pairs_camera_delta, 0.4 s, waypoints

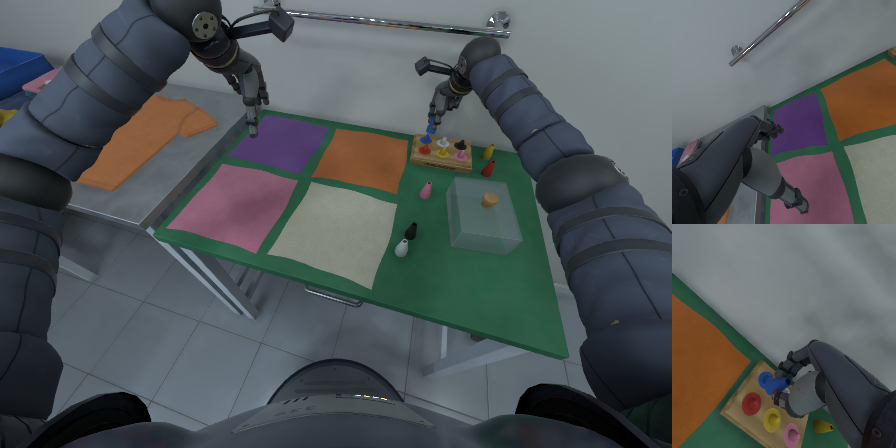R 279 -291 710, -1 60 80, 15 -79 60, 14, tips 15 30 124, 23 59 125, 6 58 126, -10 42 56, -22 42 51. L -156 -220 502, 0 59 81, 2 81 -59, 96, tips 15 12 123, 21 -106 124, 4 -106 125, -13 -107 122, -28 -104 102. Base. Head -1 54. Camera 1270, 0 -59 -81

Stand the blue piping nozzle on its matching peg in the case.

R: position x=+3 y=-13 z=+28 rotation rx=+0.8 ry=-0.1 rz=-0.2 grip=-14 thumb thumb_x=+1 thumb_y=+11 thumb_z=-3 index index_x=-1 index_y=-5 index_z=-2 middle middle_x=+0 middle_y=-6 middle_z=-3 ring ring_x=+0 ring_y=+0 ring_z=+0 little little_x=+1 little_y=-1 little_z=+1 | L: position x=+0 y=+0 z=+0 | base forward=+0 left=+0 turn_left=+0.0
